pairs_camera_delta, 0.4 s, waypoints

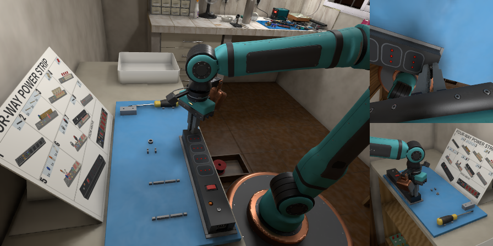R 26 18 721, -9 79 61, -67 -50 55, 8. Camera 514, 9 -79 -61

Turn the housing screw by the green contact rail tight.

position x=-1 y=+2 z=+0 rotation rx=-2.8 ry=+25.6 rz=+19.8 grip=-7
